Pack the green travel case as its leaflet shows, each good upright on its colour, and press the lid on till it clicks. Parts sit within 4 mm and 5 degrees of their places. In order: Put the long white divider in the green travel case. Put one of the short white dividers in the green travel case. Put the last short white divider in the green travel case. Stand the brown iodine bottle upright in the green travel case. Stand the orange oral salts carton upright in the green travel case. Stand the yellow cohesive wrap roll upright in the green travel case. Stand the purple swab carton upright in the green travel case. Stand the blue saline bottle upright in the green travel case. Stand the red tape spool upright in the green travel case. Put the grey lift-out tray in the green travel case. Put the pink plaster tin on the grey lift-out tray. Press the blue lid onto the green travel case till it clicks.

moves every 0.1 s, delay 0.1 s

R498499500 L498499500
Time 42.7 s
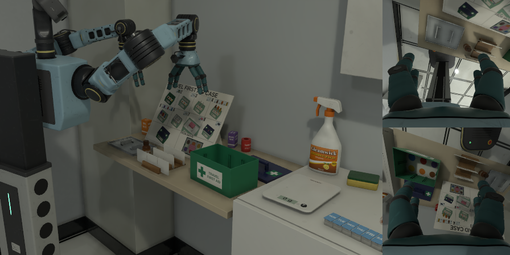C518 R496581623500600500415500553112t519434631i519566631m481566631r481434631e466538554 L433590691500600500585500447112t519566631i519434631m481434631r481566631e362553714

R498497500 L498497500
R498491499e501492501 L498491500e501492499
R499482499e501483500 L499482499e501483499
R499473499e501474501 L499473499e501474499
R498466500e501471502 L498467499e501470498
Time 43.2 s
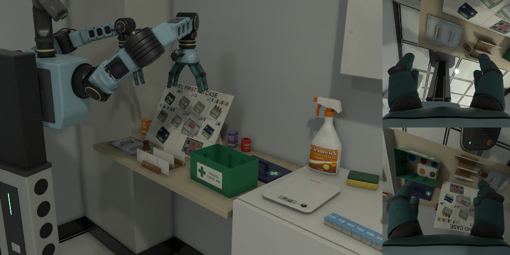C518 R496578623500600500415500553112t519434631i519566631m481566631r481434631e466536554 L433587692500600500585500447112t519566631i519434631m481434631r481566631e362551714

R498468500e501472502 L498468499e501471499
R498470500e501473501 L498471500e501473499
R498473500e501473500 L499473500e501474500
R499472500e500472500 L499472500e501473500
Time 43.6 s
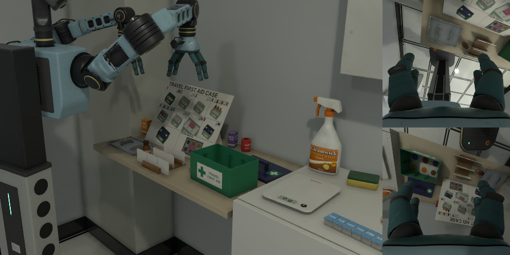C518 R496568623500600500415500553112t519434631i519566631m481566631r481434631e466527555 L433577691500600500585500447112t519566631i519434631m481434631r481566631e362541714

R498474499e501473500 L498474499e500473500
R498480499e501476499 L498480499e500477501
hold
hold
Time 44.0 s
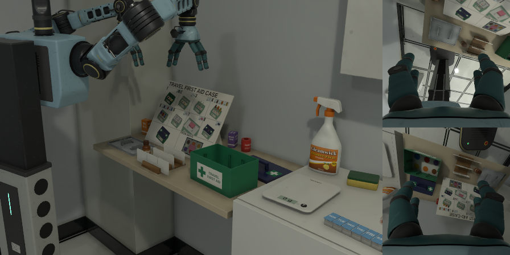C518 R496560623500600500415500553112t519434631i519566631m481566631r481434631e466518554 L433568691500600500585500447112t519566631i519434631m481434631r481566631e362532714

hold
R499498500
hold
hold
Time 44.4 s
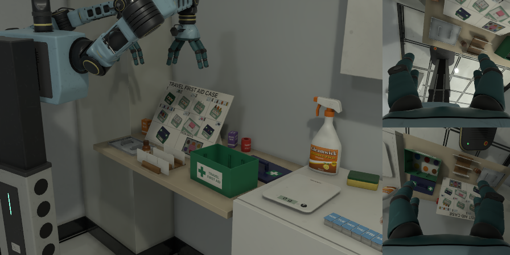C518 R496559623500600500415500553112t519434631i519566631m481566631r481434631e466516554 L433567691500600500585500447112t519566631i519434631m481434631r481566631e362531714

hold
R498502499 L498499500
R498509499501499502500e506511498
R496523501502497504500e513524496
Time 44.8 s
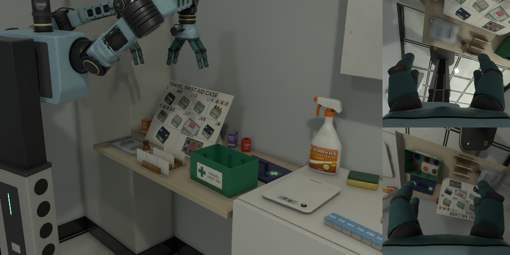C518 R496559623500600500415500553112t519434631i519566631m481566631r481434631e466516554 L433567691500600500585500447112t519566631i519434631m481434631r481566631e362531714

R491537506503493507500e523541496
R483551515503488509500e531554502
R472557528503482509500e538565513
R460557542502475507500e542566528
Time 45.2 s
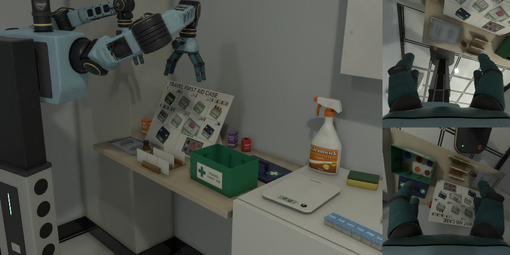C518 R493572626491600503411491545112t519434631i519566631m481566631r481434631e472527553 L433567691500600500585500447112t519566631i519434631m481434631r481566631e362531714

R449550553502469503500e543560545
R442539558501465498500e539549557 Le501501499
R441528554502465493500e532536564
R445517545502467490500e525520560
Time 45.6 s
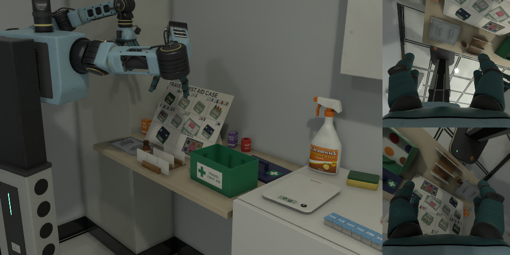C518 R477589643487599500402487512112t519434631i519566631m481566631r481434631e486548565 L433567692500600500585500447112t519566631i519434631m481434631r481566631e362531714

R455510533502473489500e516508552
R468505520502480491500e509501537
R482502510
hold
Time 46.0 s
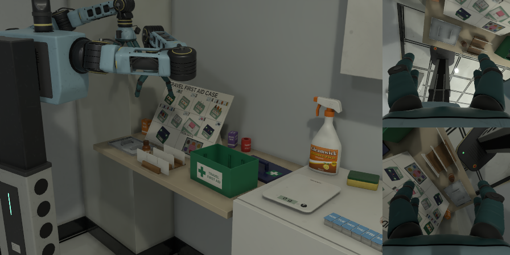C518 R463593654499600499402499481112t519434631i519566631m481566631r481434631e492553584 L433567692500600500585500447112t519566631i519434631m481434631r481566631e362531714

hold
hold
R499499500500500500500
R498499500
Rt500507500i500493500m500493500r500507500 L495500501500498500500
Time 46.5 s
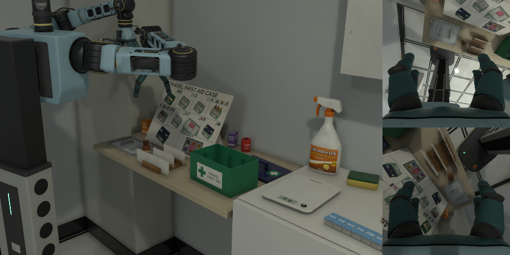C518 R462593654500600500402500479112t519434631i519566631m481566631r481434631e492553586 L433567691500600500585500447112t519566631i519434631m481434631r481566631e362531714

Rt500512500i500488500m500488500r500512500 L484502505500492500500e485492507
Rt500512500 L470504510500485500500e470490514
Rt500511500i500489500m500489500r500511500 L451506517500475500500
Rt500511500i500489500m500489500r500511500 L437507522500467500500
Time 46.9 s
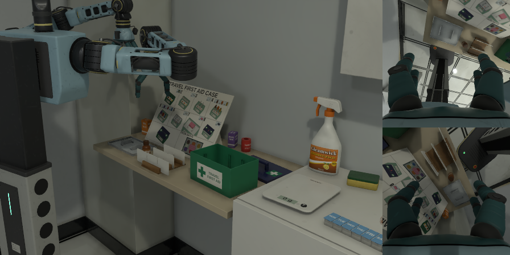C518 R463593654500600500402500479095t519445631i519556632m481556632r481444632e492553586 L429568693500600500588500453112t519566631i519434631m481434631r481566631e358529716

Rt500511500i500489500m500489500r500511500 L429509525500462500500
Rt500511500i500489500m500489500r500511500 L426510526499460500500
Rt500511500i500489500m500489500r500511500 L425510526499460501500
Rt500511500i500489500m500489500r500511500 L425510526499460501500
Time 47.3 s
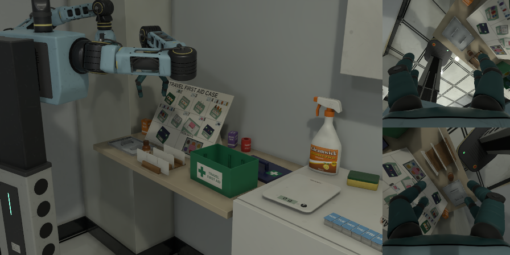C518 R462593655500600500402500479071t519458631i519545632m481545632r481456632e492553586 L408571701501600501600499491112t519566631i519434631m481434631r481566631e336530725

Rt500512500i500489500m500489500r500511500 L425510526499460502500
Rt500512500i500489500m500489500r500511500 L426510526499460501500
Rt500513500i500488500m500488500r500512500 L427510526500460502500
Rt500513499i500487499m500487499r500513499 L430510524500462502500e429516477
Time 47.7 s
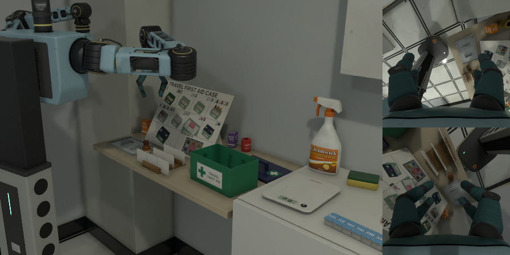C518 R462593655500600500402500479045t519472632i519532632m481532632r481468632e492553586 L383574709502600500593498537112t519566631i519434631m481434631r481566631e309534725

Rt500506499i500487499m500487499r500513499 L441508520500468502500
Rt500505500i500494500m500494500r500506500 L455506514500476501500
Ri500495500m500495500r500505500 L474503508500486501500
Rt500504499i500495498m500495498r500505498
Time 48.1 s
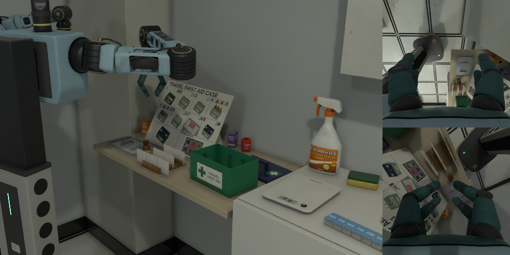C518 R462593655500600500402500479021t519482631i519519631m481519631r481481631e492553586 L363577716502600500572499569112t519566631i519434631m481434631r481566631e288540717

Rt500513495i500480492m500480492r500520492
Rt500505499i500492498m500492498r500508498 L499500500500499501500
Rt500509496i500486494m500486494r500514494
Rt500493503i500509504m500508504r500492504
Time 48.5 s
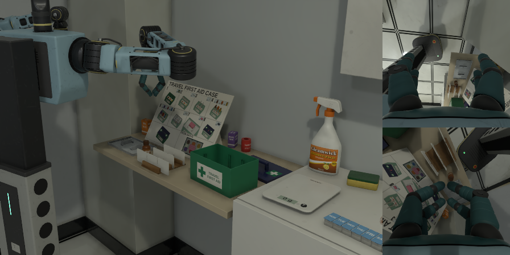C518 R462593655500600500402500479000t519492628i519507627m481507627r481493627e492553586 L360578717501600500568500574112t519566631i519434631m481434631r481566631e285541715

Ri500509504
hold
R499499498 L499499498
hold
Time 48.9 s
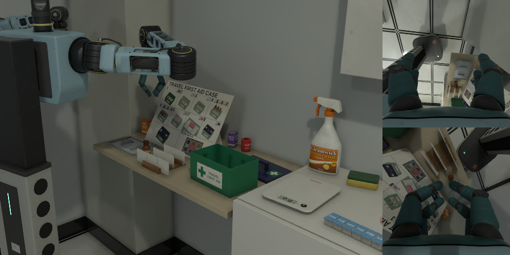C518 R462593655500600500402500479012t519486631i519514631m481513631r481487631e492553586 L360578717500600500567500574112t519566631i519434631m481434631r481566631e285541715

Rt500499500
Rm500501500r500499500 L499499499
hold
hold
hold
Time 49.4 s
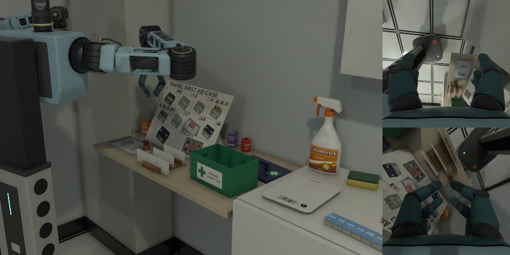C518 R462593654500600500402500479015t519484631i519515631m481515631r481485631e492553586 L359578717500600500567500574112t519566631i519434631m481434631r481566631e285541715

B500496497
B499485488
B497471475
B494458464
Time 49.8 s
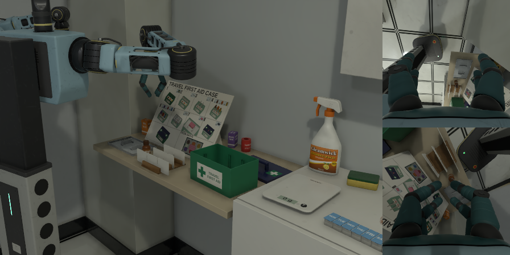C518 R464592651501600499402501481015t519484631i519515631m481515631r481485631e494553583 L363578716501600499569500572112t519566631i519434631m481434631r481566631e288541715

B493449456
B492443452
B492443452
B493447455
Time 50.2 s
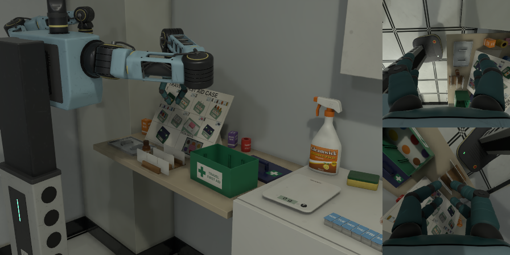C518 R486593623500600500400500494015t519484631i519515631m481515631r481485631e504553555 L394577700500600500578500563112t519566631i519434631m481434631r481566631e316540711

B494455462
B496467472
B498481484
hold
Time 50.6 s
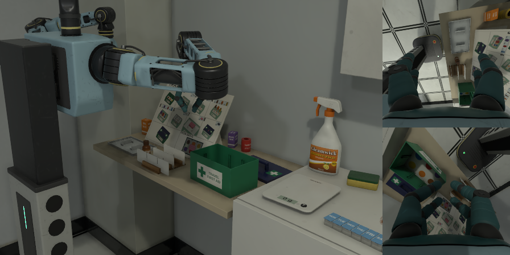C518 R500593599500600500400500504015t519484631i519515631m481515631r481485631e511553528 L416577685500600500583500555112t519566631i519434631m481434631r481566631e340541703

hold
hold
hold
hold
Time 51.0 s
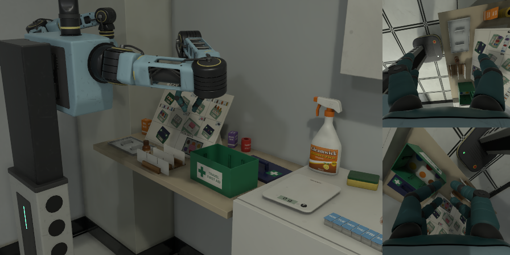C518 R499593600500600500400500504015t519484631i519515631m481515631r481485631e512553526 L415578687500600500584500555112t519566631i519434631m481434631r481566631e343541702

hold
hold
hold
hold
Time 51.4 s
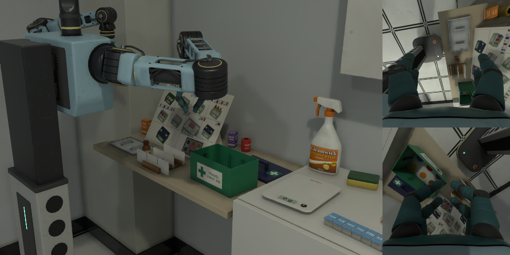C518 R499593599500600500400500504015t519484631i519515631m481515631r481485631e512553525 L416578685500600500584500555112t519566631i519434631m481434631r481566631e343541702

R491509508500495500500
R482521516500490500500
R471536527500483500500
R463545535500478500500
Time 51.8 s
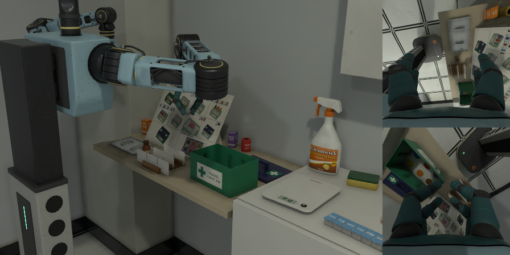C518 R496597602500600500400500497015t519484631i519515631m481515631r481485631e513554528 L416578685500600500584500555112t519566631i519434631m481434631r481566631e343541702

R457551541500475500500
R455553543501474500500
R454554543501473500500
R455554543501473500500
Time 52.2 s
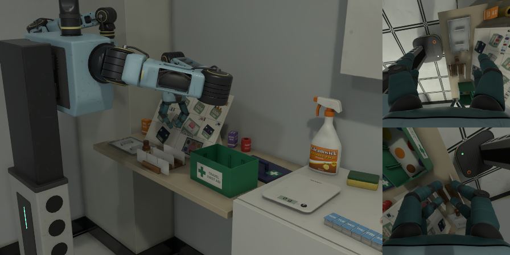C518 R483614616500600499405500470015t519484631i519515631m481516631r481485631e516564546 L416578686500600500584500555112t519566631i519434631m481434631r481566631e343541702

R455554542501473500500e487529560
R457552541502475500500e483525556
R463544535502478500500
R471534527502483500500
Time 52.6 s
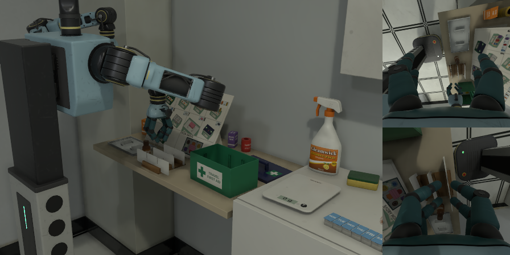C518 R468632630500600498418499443015t519484631i519515631m481516631r481485631e512574566 L415578686500600500584500555112t519566631i519434631m481434631r481566631e343541702

R483520515
R492509506502495500500
hold
hold
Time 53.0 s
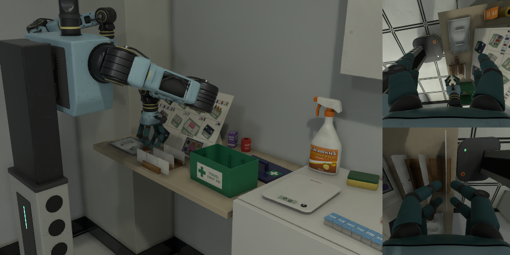C518 R462639636500600499426500433015t519484631i519515631m481516631r481485631e508578575 L415578686500600500584500555112t519566631i519434631m481434631r481566631e343541702

hold
R500500499500500500500
R500503499
R501510497
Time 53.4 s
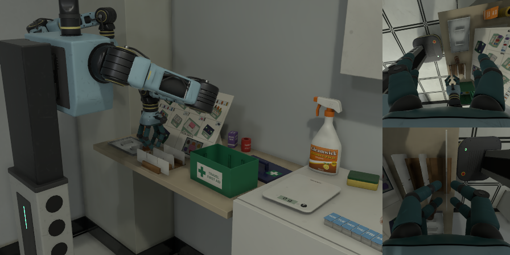C518 R462639636500600500426500433015t519484631i519515631m481516631r481485631e508578575 L415578686500600500584500555112t519566631i519434631m481434631r481566631e343541702

R501517497
R501523497
R500526498
R500526498
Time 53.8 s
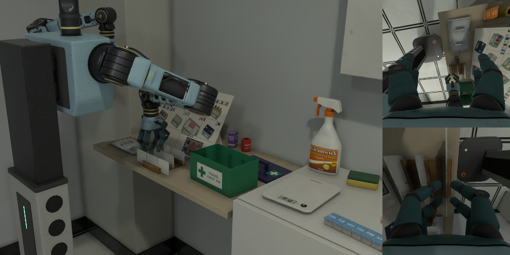C518 R462645636500600500426500433015t519484631i519515631m481516631r481485631e507580575 L415578686500600500584500555112t519566631i519434631m481434631r481566631e343541702

R500520498
R500512498
hold
hold
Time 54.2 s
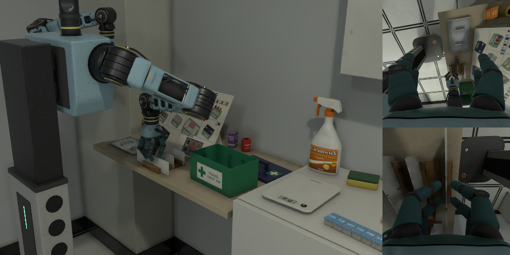C518 R462651635500600499426500433015t519484631i519515631m481516631r481485631e506583574 L415578686500600500584500555112t519566631i519434631m481434631r481566631e343541702

Rt500505500i500495500m500495500r500505500
hold
Rt500505500i500494500m500495500r500505500
Rt500505500i500494500m500495500r500505500
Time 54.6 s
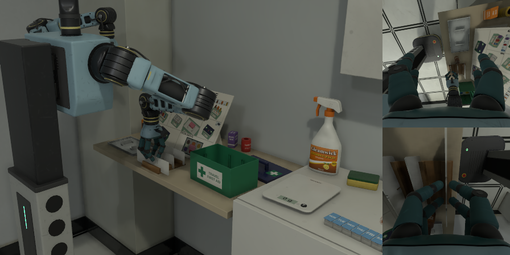C518 R462652635500600500426500433007t519488631i519512631m481512631r481488631e506583574 L415578686500600500584500555112t519566631i519434631m481434631r481566631e343541702

Rt500505500i500495500m500495500r500505500
Rt500505500i500494500m500495500r500505500
Rt500501499i500498499m500499499r500501499
Rt500512494i500481490m500482491r500517491
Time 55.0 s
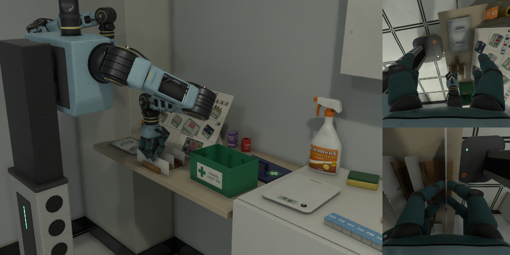C518 R462651635500600500426500433000t519492632i519508632m481508632r481492632e506583574 L415578686500600500584500555112t519566631i519434631m481434631r481566631e343541702

Rt500522486i500466476m500468477r500532477
Rt500529479i500459464m500460466r500540466
Rt500528480
Rm500462467
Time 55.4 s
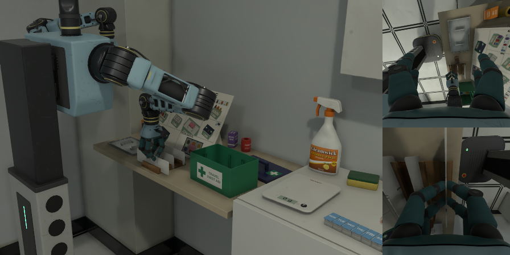C518 R462652635500600500426500433000t519494630i519506631m481506630r481494630e506583574 L415578686500600500584500555112t519566631i519434631m481434631r481566631e343541702

Rt500527481
hold
hold
R501499499
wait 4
R500487499
R500473499
R500459499
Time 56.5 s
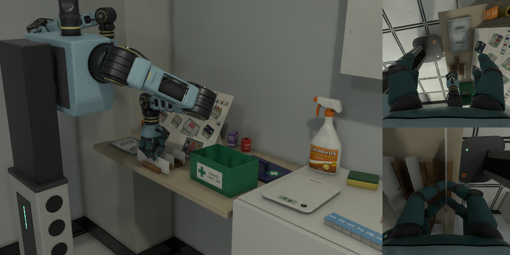C518 R463651635500600500426500433000t519494630i519506631m481506630r481494630e506582574 L415578686500600500584500555112t519566631i519434631m481434631r481566631e343541702

R500452497
R501445495
R506442491498500501500
R523448485496500502500
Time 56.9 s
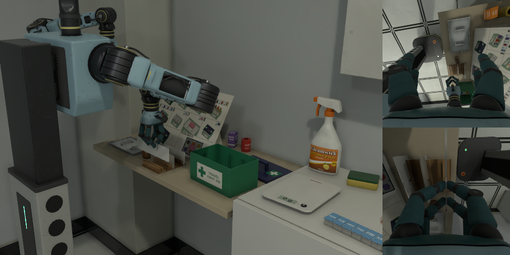C518 R463636635500600500426500433000t519494630i519506631m481506630r481494630e509577574 L415578686500600500584500555112t519566631i519434631m481434631r481566631e343541702

R542460479493500504500
R561474474493501504500
R570484470
R575490467497502501500
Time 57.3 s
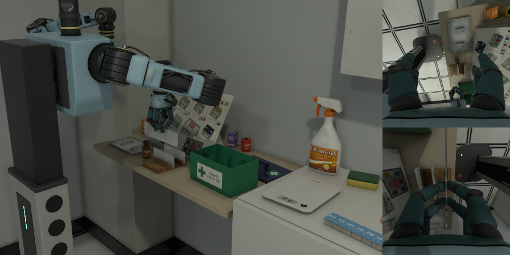C518 R474621630497600495426494433000t519494630i519506631m481506630r481494630e514569566 L415578686501600500584500555112t519566631i519434631m481434631r481566631e343541702

R575492465
R573491462501502500500
R570488458503502500500
R566486453506502500500
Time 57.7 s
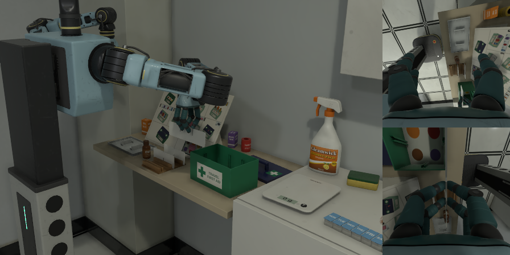C518 R499618619495600493425492435000t519494630i519506631m481506630r481494630e516564547 L416578686500600500584500555112t519566631i519434631m481434631r481566631e343541702

R562486451508501500500
R554499461506501498500
R545513476503501497500
R531526494500500495500t500526482i500460464
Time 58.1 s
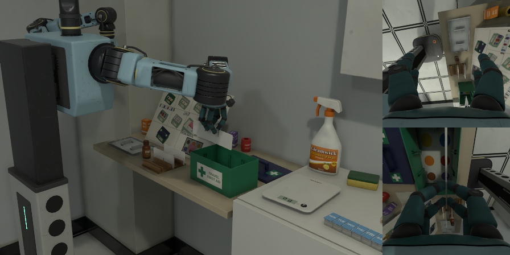C518 R521614604495600501424497436000t519494630i519506631m481506630r481494630e512559528 L416578685500600500584500555112t519566631i519434631m481434631r481566631e343541702

R519531505498500495500
R508524507
Re503501508
hold
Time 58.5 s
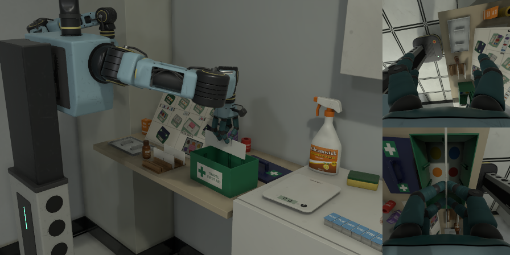C518 R530623604499600500423499436000t519494630i519506631m481506630r481494630e512561529 L416578686500600500584500555112t519566631i519434631m481434631r481566631e343541702

R498500500
hold
hold
R499501502
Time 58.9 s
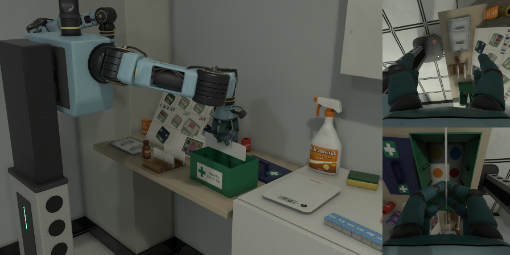C518 R530624604500600500423500436000t519494630i519506631m481506630r481494630e513560529 L416578686500600500584500555112t519566631i519434631m481434631r481566631e343541702

R498503502499500500500
R498508502
R499512500
R499515500
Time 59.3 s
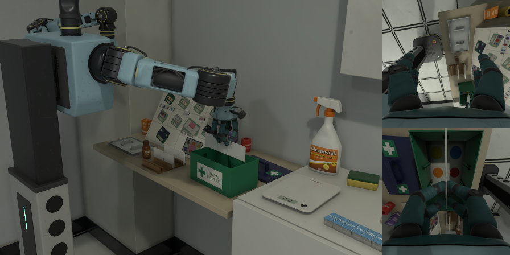C518 R529625605499600500423499436000t519494630i519506631m481506630r481494630e513561530 L416578686500600500584500555112t519566631i519434631m481434631r481566631e343541702

R499516499
R499516500
R499515499
R499510499
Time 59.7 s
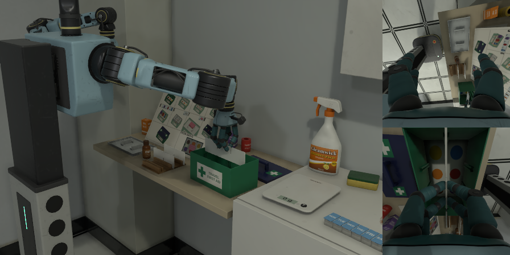C518 R529630605499600499423499436000t519494630i519506631m481506630r481494630e513562531 L416578686500600500584500555112t519566631i519434631m481434631r481566631e343541702

hold
hold
hold
R499509500
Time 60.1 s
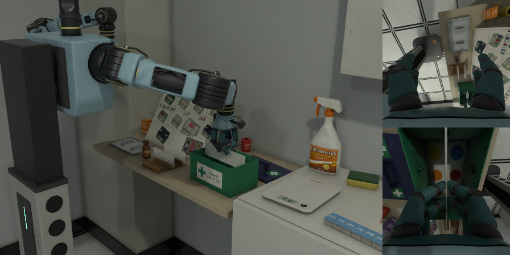C518 R529633605499600499423499436000t519494630i519506631m481506630r481494630e513563531 L416578686500600500584500555112t519566631i519434631m481434631r481566631e343541702

R499518500
R499526500
R500528499500500500500
R500528499
